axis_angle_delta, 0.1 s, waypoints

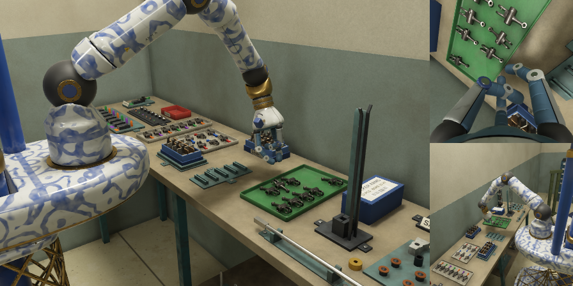R 567 -127 67, 1 -37 -93, -7 93 -37, 24, tips 0 28 102, 14 8 147, -14 8 147. Base. Camera -178 -898 539, 53 77 -37, 81 -58 -4

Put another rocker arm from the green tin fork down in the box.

position: 0.1 -0.5 -1.1; rotation: -0.03 0.42 0.90 1.3; gripper: 2.3; thumb: 0.0 0.0 0.0; index: 0.0 0.0 0.0; middle: 0.0 0.0 0.0
base: 0.0 0.1 0.0
